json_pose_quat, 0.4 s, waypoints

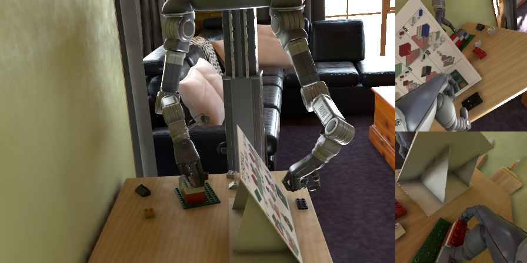R 511 -71 81, -6 11 -99, 90 44 0, 62, tips 16 6 124, 24 83 125, 7 83 124, -10 43 56, -22 42 51. L 520 274 48, 0 0 -100, -18 98 0, 26, tips 16 -19 106, 16 -75 108, 6 -43 74, -10 -40 66, -22 -39 60. Base. Camera 2005 336 777, -92 -24 -32, -23 97 -8
{"right": {"position": [0.511, -0.071, 0.081], "rotation": [0.055, -0.528, -0.847, -0.032], "gripper": 0.062, "thumb": [0.016, 0.006, 0.124], "index": [0.024, 0.083, 0.125], "middle": [0.007, 0.083, 0.124], "ring": [-0.010, 0.043, 0.056], "little": [-0.022, 0.042, 0.051]}, "left": {"position": [0.520, 0.274, 0.048], "rotation": [0.001, 0.089, -0.996, -0.002], "gripper": 0.026, "thumb": [0.016, -0.019, 0.106], "index": [0.016, -0.075, 0.108], "middle": [0.006, -0.043, 0.074], "ring": [-0.010, -0.040, 0.066], "little": [-0.022, -0.039, 0.060]}, "base": [0.000, 0.000, 0.000]}

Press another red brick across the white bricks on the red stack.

{"right": {"position": [0.509, -0.071, 0.090], "rotation": [0.055, -0.529, -0.846, -0.033], "gripper": 0.079, "thumb": [0.016, -0.001, 0.124], "index": [0.024, 0.092, 0.125], "middle": [0.007, 0.093, 0.125], "ring": [-0.010, 0.040, 0.060], "little": [-0.021, 0.040, 0.055]}, "left": {"position": [0.518, 0.274, 0.048], "thumb": [0.016, -0.018, 0.106], "index": [0.016, -0.075, 0.107], "little": [-0.021, -0.039, 0.060]}}
